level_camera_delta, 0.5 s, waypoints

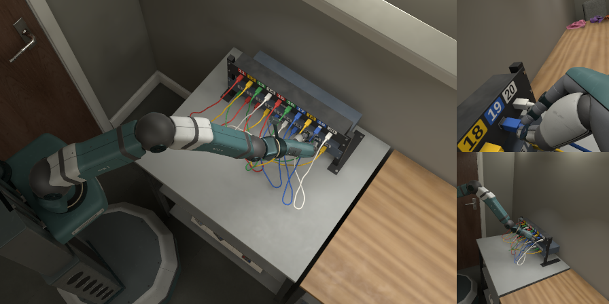R 254 1472 667, 49 53 69, 82 0 -58, 0, tips 15 38 124, 17 54 126, 6 45 63. Base. Camera 2480, -1 92 38, 100 1 0

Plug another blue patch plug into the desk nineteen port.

R505500518500498500500t502523491i503479490m500500500 B500500499
